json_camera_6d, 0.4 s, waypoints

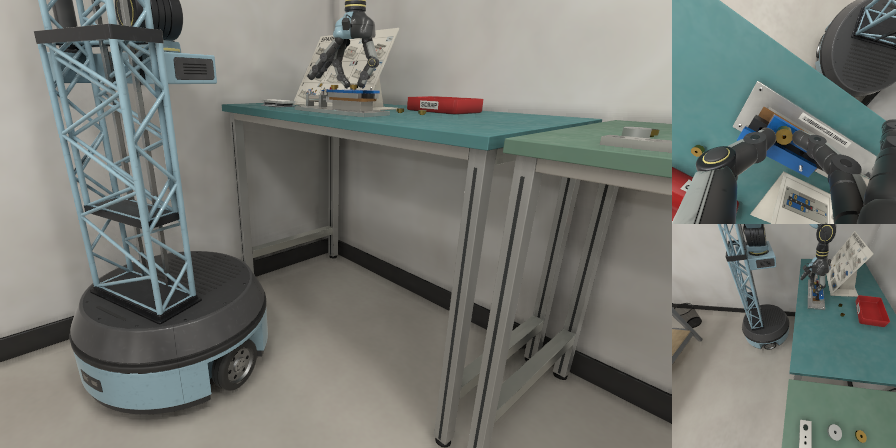R 53 -424 1150, 0 94 35, -94 -12 33, 21, tips 0 -23 177, 30 123 158, 0 22 180, -30 126 155. Base. Camera 951, 1 -94 -35
{"arm": {"position": [0.053, -0.424, 1.150], "rotation": [-0.350, 0.329, -0.877, -0.937, -0.124, 0.327], "gripper": 0.021, "thumb": [0.000, -0.023, 0.177], "index": [0.030, 0.123, 0.158], "middle": [0.000, 0.022, 0.180], "ring": [-0.030, 0.126, 0.155]}, "base": [0.000, 0.000, 0.000]}

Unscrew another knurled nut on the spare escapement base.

{"arm": {"position": [0.054, -0.428, 1.150], "rotation": [-0.745, 0.232, -0.626, -0.667, -0.260, 0.698], "gripper": 0.030, "thumb": [0.000, -0.030, 0.176], "index": [0.030, 0.123, 0.159], "middle": [0.000, 0.028, 0.179], "ring": [-0.030, 0.127, 0.155]}, "base": [0.000, 0.000, 0.000]}
